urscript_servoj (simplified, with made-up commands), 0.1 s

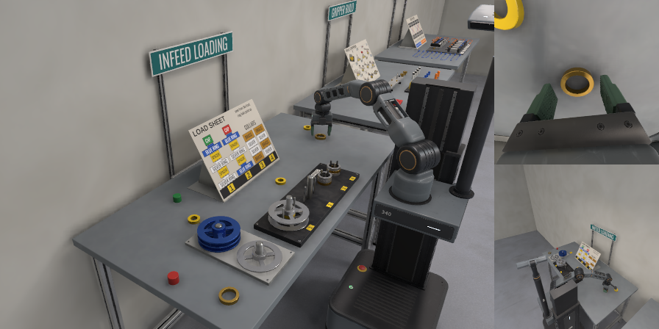R joints 118 49 66 0 66 -148, -208 -514 32, 1 1 -100, -51 86 0, 73. Torso joints 448. Base. Camera 1470 205 824, -72 -50 -48, -57 82 -1
servoj([2.0516, 0.8594, 1.1454, 0.0025, 1.1472, -2.5821])
rq_move(58)
set_torso([0.448])
set_base([0.000, 0.000, 0.0000])

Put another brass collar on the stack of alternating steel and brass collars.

servoj([2.0534, 0.8805, 1.1600, 0.0025, 1.1104, -2.5837])
set_base([0.000, 0.000, -0.0004])
